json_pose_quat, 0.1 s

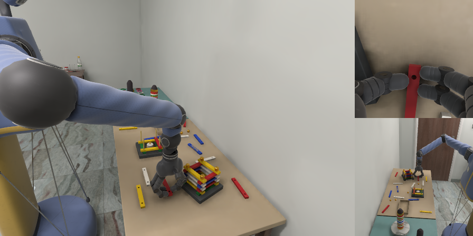R 609 -568 14, 0 0 -100, -100 0 0, 14, tips 0 -19 158, 15 18 160, -15 17 159. Base. Camera 355 -1170 644, 38 84 -40, 92 -39 5
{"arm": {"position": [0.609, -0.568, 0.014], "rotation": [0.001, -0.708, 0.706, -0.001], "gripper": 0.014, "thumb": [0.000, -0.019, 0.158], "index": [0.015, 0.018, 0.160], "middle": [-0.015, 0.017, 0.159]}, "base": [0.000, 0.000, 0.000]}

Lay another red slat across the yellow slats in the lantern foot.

{"arm": {"position": [0.608, -0.566, 0.055], "rotation": [0.001, -0.709, 0.706, -0.001], "gripper": 0.000, "thumb": [0.000, -0.014, 0.156], "index": [0.015, 0.014, 0.158], "middle": [-0.015, 0.013, 0.158]}}
